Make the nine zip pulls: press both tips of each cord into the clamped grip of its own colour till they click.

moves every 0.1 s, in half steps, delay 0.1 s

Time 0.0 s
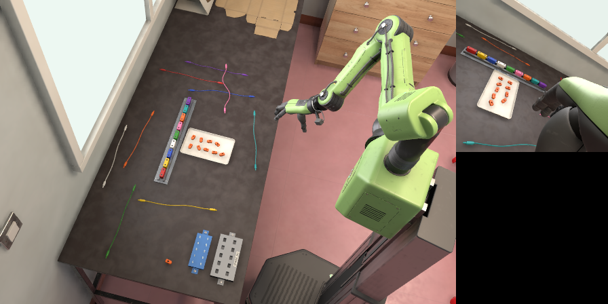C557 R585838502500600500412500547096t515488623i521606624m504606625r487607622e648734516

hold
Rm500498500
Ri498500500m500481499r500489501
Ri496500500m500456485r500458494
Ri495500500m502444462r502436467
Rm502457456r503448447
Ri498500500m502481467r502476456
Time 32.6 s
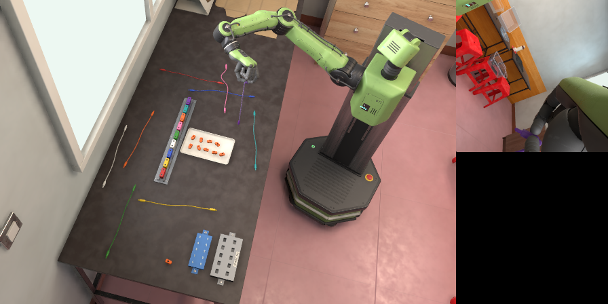C557 R543833543502577436585465460000t518538606i519556607m506545562r490544555e581813614

hold
hold
hold
hold
R500524500498496498500
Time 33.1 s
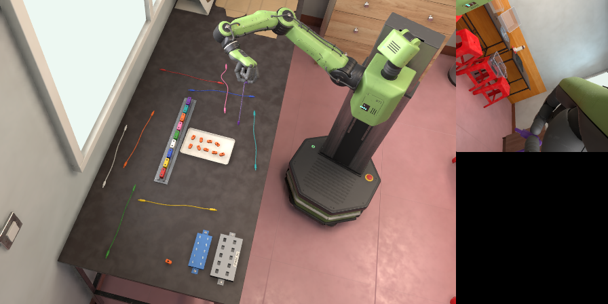C557 R543833543502577436585465460000t518538606i519556607m506545562r490544555e581813614

R500550502496492496500
R495572507493490495500
R487580513492492497500
R466574526490498503500
R446564538489508509500i502493494
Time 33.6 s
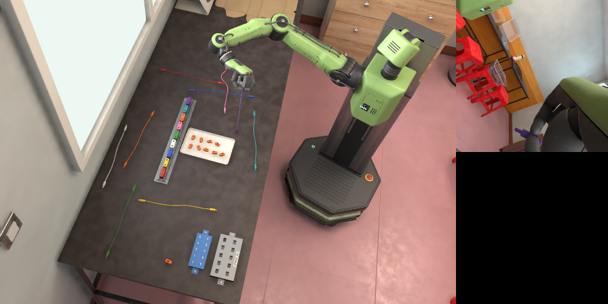C557 R541848544509573432586460468000t518538606i519556607m506545562r490544555e578821614

R430554545490516515500t500506498i502491494
R425546548490522519500t500508496i502490493
R425536548492524521500t501510496i502489493
R426532546492526523500t501511495i503488492
R428530544493528525500t501512494i503487491
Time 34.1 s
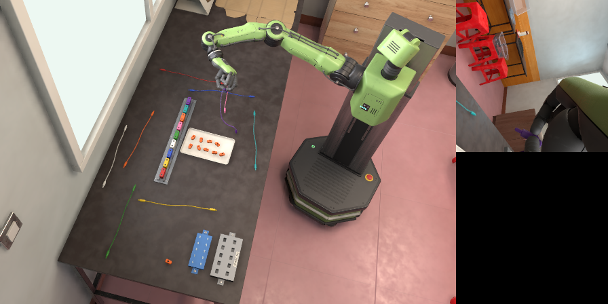C557 R522861557485565426585470457000t518538606i519556607m506545562r490544555e575831615

R432528543494528523500i503487490
R434526541494528523500
R436530539494528523500
R439540536495528525500t501510495i502488492
R443550536495528525500t501509496i502490493
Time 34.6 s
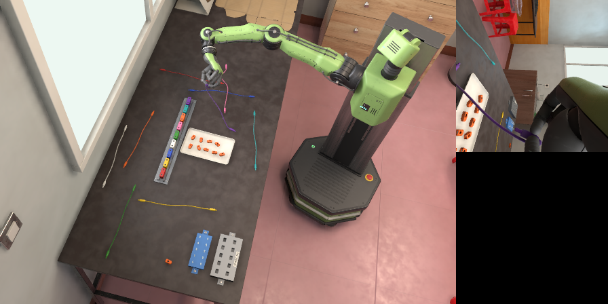C557 R503869569453554430576484437000t518538606i519556607m506545562r490544555e575838617

R445558534494528523500t501510495i502489492
R449560531494528523500t501509496i501490493
R453558529496528523500t501507497i501491494
R459554528496526521500t501509496i502490493
R466550524498522516500t501510495i502489492
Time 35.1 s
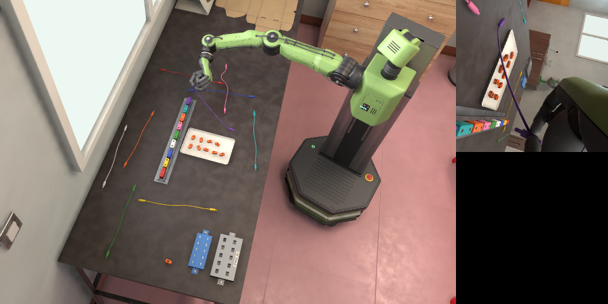C557 R488884578427538443560496420000t518538606i521556607m506545562r490544555e577850621

R476544519499518512500t501509495i499490492
R487538509499512508500t501505498i496494496m500501500
R496532502500508502500i499494496
R500520500500504500500i501494496
R500506500
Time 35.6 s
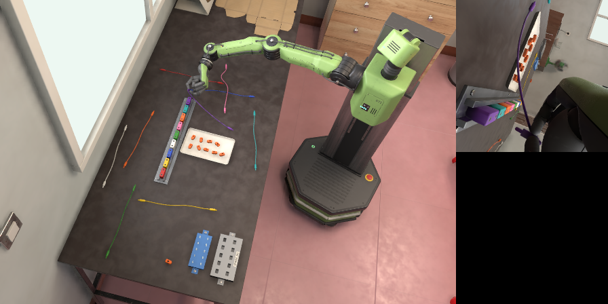C557 R483894582418531453550499413000t518537606i519556607m506545562r490544555e578858622

hold
hold
hold
hold
hold
